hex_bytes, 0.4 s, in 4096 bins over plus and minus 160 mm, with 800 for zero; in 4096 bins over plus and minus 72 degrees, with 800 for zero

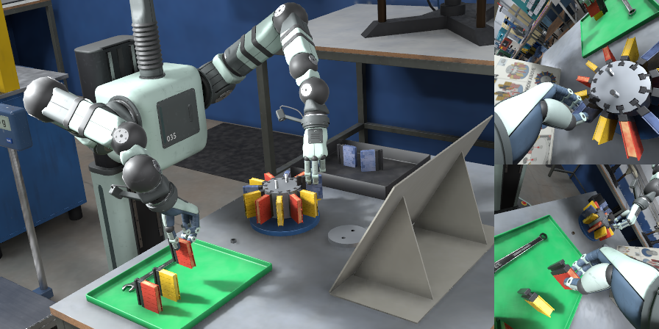R -199 679 1311, -5 99 -9, 64 10 76, 7, tips 13 30 105, 18 50 104, 3 49 102, -8 34 56. L 91 674 1576, 0 99 11, 9 -11 99, 8, tips 13 -32 104, 20 -52 105, 5 -52 105, -8 -35 47. Base. Camera 784, -3 37 93, 100 9 0

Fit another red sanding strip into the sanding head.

7A9A4A4A38097ED77FFFF8008008008008008008008008008008008007F18515BA7FD82B804FFF8008008008008008008008008007F37F4802800800800
